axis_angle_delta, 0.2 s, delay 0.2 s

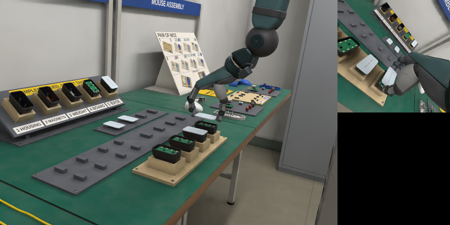R 32 -453 79, -8 -1 -100, 1 -100 1, 54, tips 15 12 124, 24 81 125, 7 81 125. Base. Camera 811 -168 310, -85 -44 -28, -48 88 8

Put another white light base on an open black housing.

position: -0.2 0.0 0.0; rotation: 0.02 -0.98 -0.18 0.2; gripper: 4.0; thumb: 0.1 0.7 0.0; index: 0.0 -0.3 0.0; middle: 0.0 -0.3 -0.1
base: -0.1 0.0 0.0
